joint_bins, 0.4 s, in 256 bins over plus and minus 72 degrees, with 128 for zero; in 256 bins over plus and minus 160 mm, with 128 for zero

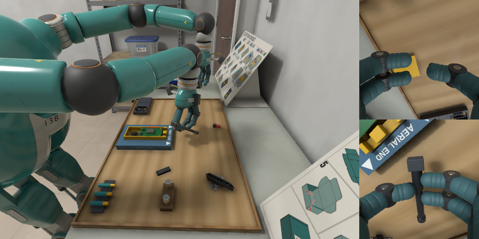R joints 103 22 -73 62 86 -93 7, 545 18 53, -5 -8 -100, 58 81 -9, 5, tips 0 -13 129, 12 10 131, -12 9 130. L joints 107 56 -85 68 -79 85 -78, 611 237 114, 0 0 -100, -38 -92 0, 15, tips 0 17 129, 12 -16 131, -12 -16 131. Torso joints 436. Base. Camera 553 -517 430, -4 84 -54, 100 4 -2

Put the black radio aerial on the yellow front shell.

130 126 124 142 125 123 96 0 128 128 128 128 128 128 128 128 128 128 128 128 128 128 128 128 30 128 128 128 128 128 128 128 128 128 128 128 128 128
